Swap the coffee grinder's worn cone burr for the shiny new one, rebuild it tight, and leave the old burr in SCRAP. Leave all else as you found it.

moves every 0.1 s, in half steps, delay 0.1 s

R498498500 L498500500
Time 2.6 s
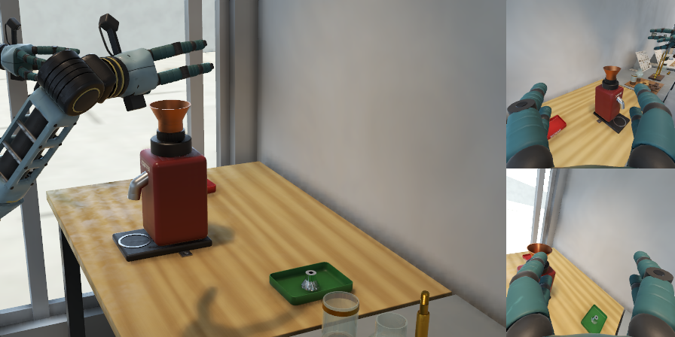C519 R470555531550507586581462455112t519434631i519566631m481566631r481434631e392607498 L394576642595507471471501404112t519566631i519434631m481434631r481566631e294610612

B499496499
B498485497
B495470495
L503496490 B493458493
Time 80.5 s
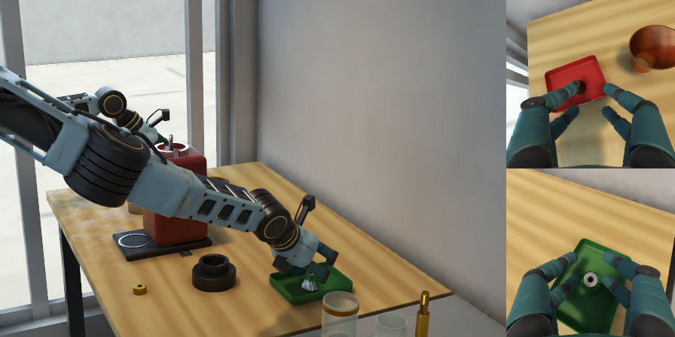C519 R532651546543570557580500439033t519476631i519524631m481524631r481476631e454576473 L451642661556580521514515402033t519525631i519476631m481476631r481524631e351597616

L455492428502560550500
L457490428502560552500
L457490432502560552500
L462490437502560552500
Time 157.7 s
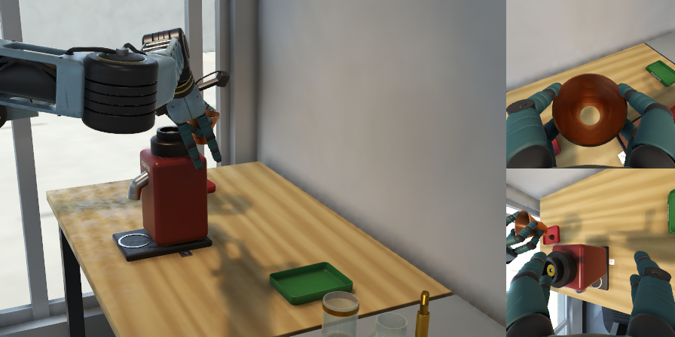C519 R477596571516581557547544424112t519434631i519566631m481567631r481434631e461550465 L475603633582557495494500400070t519542631i519455631m481469631r481529631e358593617

R523510464504412420500 L465390418500526500500e505480519
R520508469503424425500 L464402406500528500500
R515506476503442439500 L460424393498530500500
R511504482501458455500 L459444387498532500500
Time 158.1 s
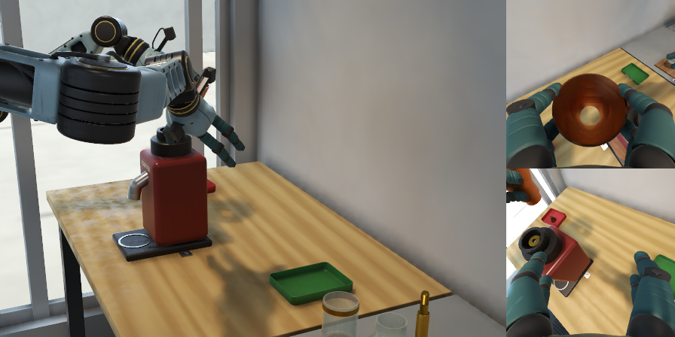C519 R481597566519571568590514460112t519434631i519566631m481567631r481434631e457550454 L470585619580557484480501402070t519542631i519455631m481469631r481529631e358590621

R506502489500476474500 L461468389498532500500
L467488400498530500500
L473506417498526500500
L480516436500522500500
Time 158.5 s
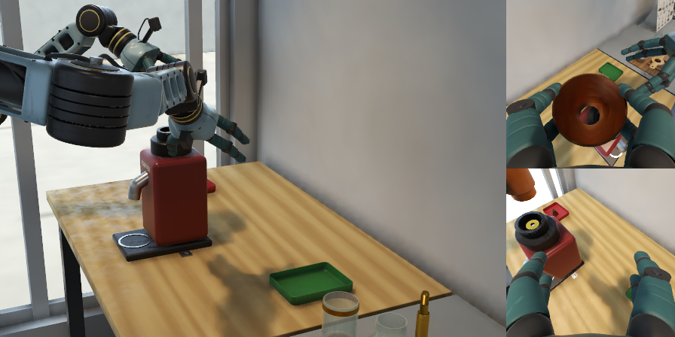C519 R482598564520567571596500473112t519434631i519566631m481567631r481434631e456550450 L464580601576557470464500407070t519542631i519455631m481469631r481529631e358591619

R498498500 L486520460
L491522479500508500500
hold
L496508499
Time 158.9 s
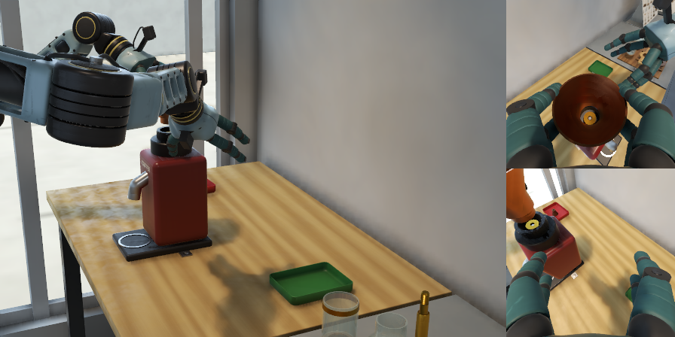C519 R482598564520567571596500473112t519434631i519566631m481567631r481434631e455550450 L462584594574558465457500410070t519542631i519455631m481469631r481529631e357593618

hold
hold
L498498500
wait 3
R496498503 L498500502
hold
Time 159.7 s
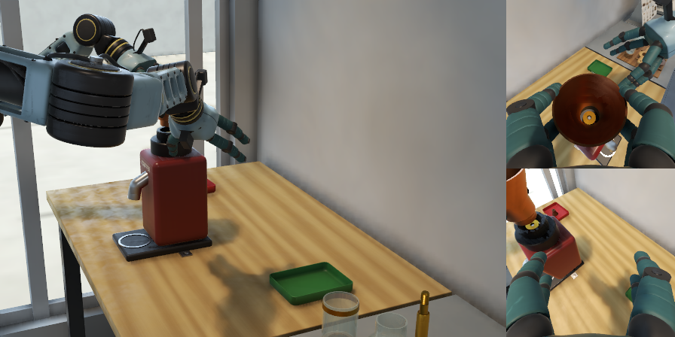C519 R482598564520567571596500473112t519434631i519566631m481567631r481434631e456550450 L462585594574557464456500410070t519542631i519455631m481469631r481529631e357593617

hold
hold
hold
L496508501
L496516501
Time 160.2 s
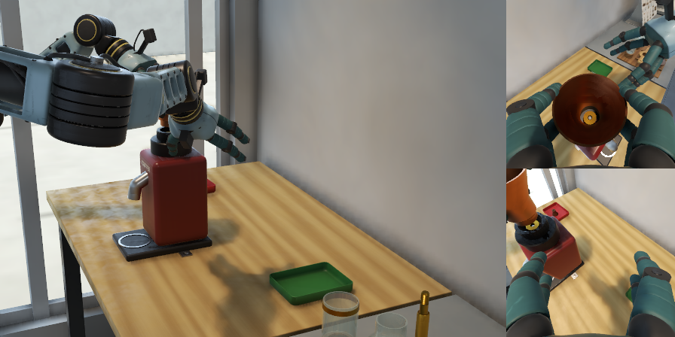C519 R482598564520567571596500473112t519434631i519566631m481567631r481434631e456550451 L462585594574557464456500410070t519542631i519455631m481469631r481529631e357593617

L498524500
L498524500
L498522500
L496516501
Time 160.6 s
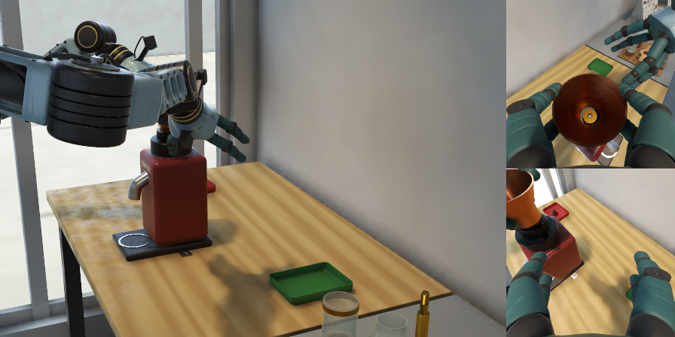C519 R482598564520567571596500473112t519434631i519566631m481567631r481434631e456550451 L462589594574558464456500410070t519542631i519455631m481469631r481529631e355594617

L496510501
hold
hold
hold
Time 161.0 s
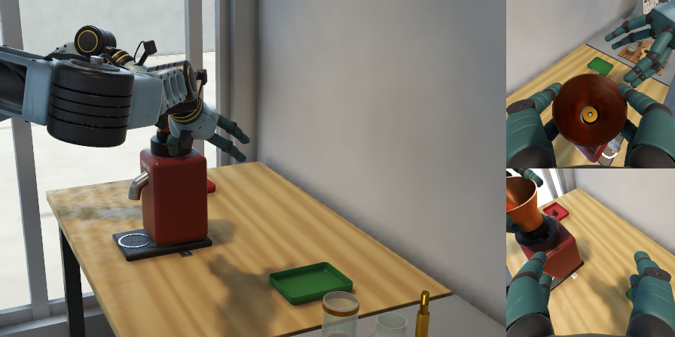C519 R482598564520567571596500473112t519434631i519566631m481567631r481434631e456550451 L462591595574557464456500410070t519542631i519455631m481469631r481529631e354595616

Lt500488499i500518499m500521495r500481495
Lt500496500i500506500m500507499r500494499
Lt500501500i500499500m500499500r500501500
L496498501t500503500i500497500m500497500r500503500
L486490504t500505500i500495500m500495500r500505500
L475482512t500516500i500483500m500475499r500527499
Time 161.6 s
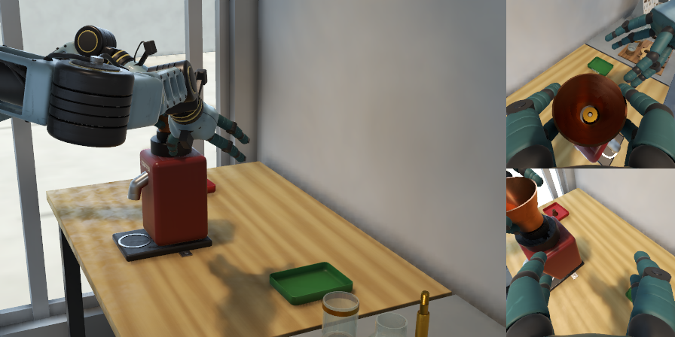C519 R482598564520567571596500473112t519434631i519566631m481567631r481434631e456550451 L462591595574557464456500410075t519544631i519453631m481467631r481531631e354595616

L462470518t500524500i500480500m500466499r500536500
L455464521t500518500i500485499m500471499r500530499
L459454520m500484499r500517499
L468444515
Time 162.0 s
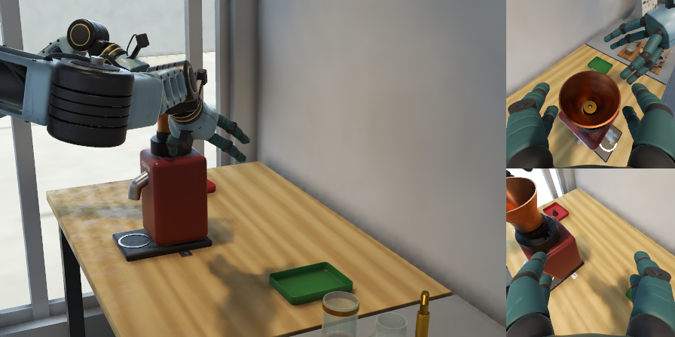C519 R482598564520567571596500473112t519434631i519566631m481567631r481434631e456550451 L458587596574557464456500410110t519563631i519437632m481444632r481556632e351595619

L487422510
L507402503
L524394498
L536396497
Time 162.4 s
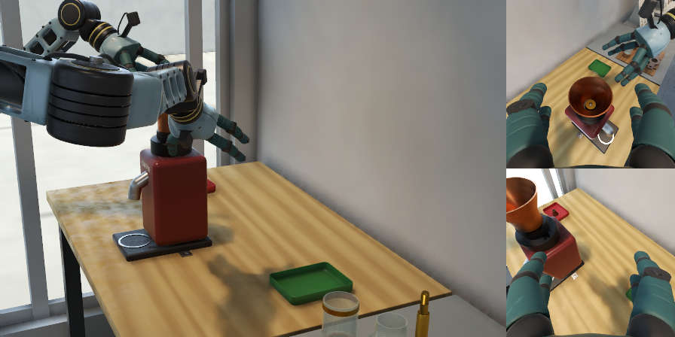C519 R482597564520567571596500473112t519434631i519566631m481567631r481434631e456550451 L454575599574557464456500410112t519567631i519434631m481434631r481567631e354591622

L536416497
L532436497
L518462499
hold
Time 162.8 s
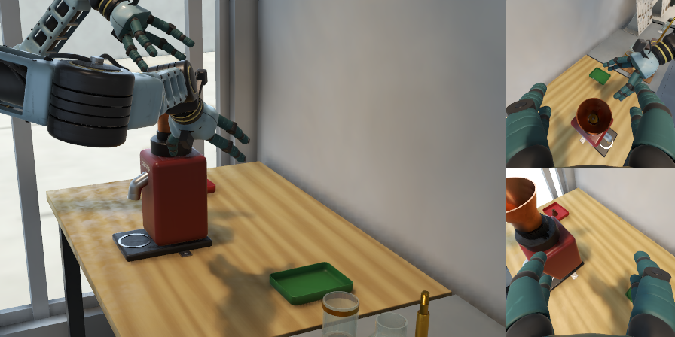C519 R482598564520567571596500473112t519434631i519566631m481567631r481434631e456550451 L461560598573558464456500410112t519567631i519433631m481434631r481567631e366582623

L500494500
hold
hold
hold
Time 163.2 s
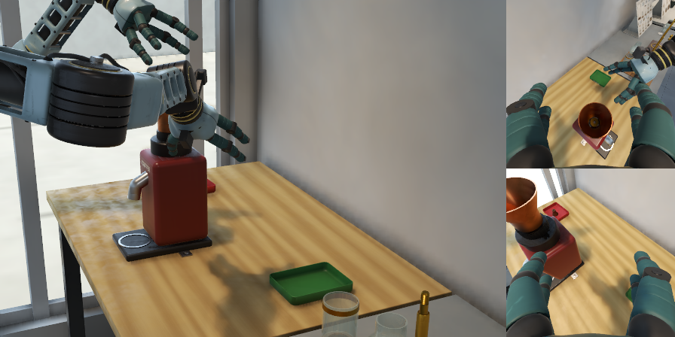C519 R482598564520567571596500473112t519434631i519566631m481567631r481434631e456550451 L462558598573558464456500410112t519567631i519433631m481434631r481567631e367580623

hold
L496500501
hold
hold
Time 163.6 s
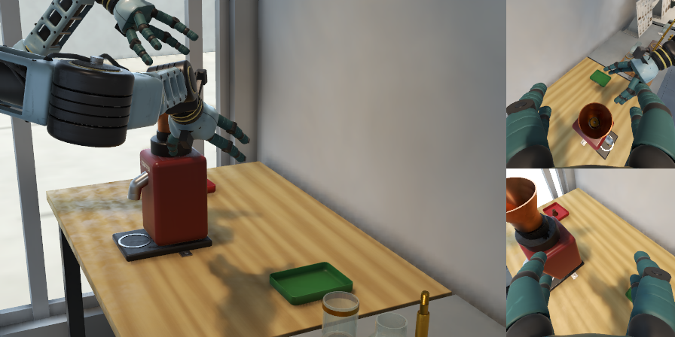C519 R482598564520567571596500473112t519434631i519566631m481567631r481434631e456550451 L462558598574557464456500410112t519567631i519433631m481434631r481567631e367580623

hold
hold
hold
hold
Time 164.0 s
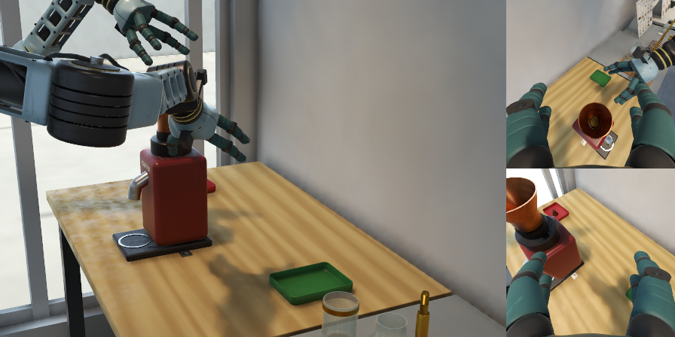C519 R482598564520567571596500473112t519434631i519566631m481567631r481434631e456550451 L462558598574557464456500410112t519567631i519433631m481434631r481567631e367580623

done
